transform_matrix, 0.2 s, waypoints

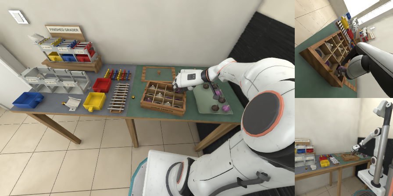R 544 40 93, 42 8 -90, -5 100 7, 2, tips 21 49 177, 22 83 178, 9 62 106, -14 57 94, -30 56 84. Base. Camera 17 168 614, 63 10 -77, 16 -99 0
matrix: -0.906 -0.047 0.421 0.544 -0.013 0.996 0.084 0.040 -0.424 0.070 -0.903 0.093; gripper: 0.002; thumb: 0.021 0.049 0.177; index: 0.022 0.083 0.178; middle: 0.009 0.062 0.106; ring: -0.014 0.057 0.094; little: -0.030 0.056 0.084
base: 0.000 0.000 0.000

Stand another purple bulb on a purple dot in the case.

matrix: -0.905 -0.047 0.422 0.546 -0.012 0.996 0.083 0.040 -0.425 0.070 -0.903 0.090; gripper: 0.000; thumb: 0.021 0.051 0.176; index: 0.023 0.078 0.178
